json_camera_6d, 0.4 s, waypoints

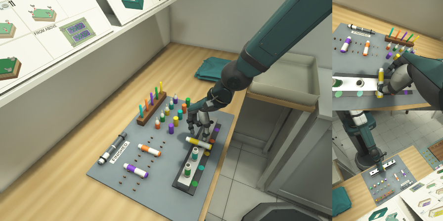R 103 76 627, 2 93 37, -54 -30 78, 26, tips 15 17 125, 15 72 126, 7 44 74. Camera 1383, -4 -73 -68
{"arm": {"position": [0.103, 0.076, 0.627], "rotation": [-0.838, 0.215, -0.501, -0.545, -0.299, 0.784], "gripper": 0.026, "thumb": [0.015, 0.017, 0.125], "index": [0.015, 0.072, 0.126], "middle": [0.007, 0.044, 0.074]}}

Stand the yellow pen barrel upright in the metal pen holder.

{"arm": {"position": [0.100, 0.073, 0.635], "rotation": [-0.980, -0.016, -0.197, -0.189, -0.220, 0.957], "gripper": 0.018, "thumb": [0.015, 0.023, 0.124], "index": [0.015, 0.068, 0.125], "middle": [0.006, 0.044, 0.074]}}
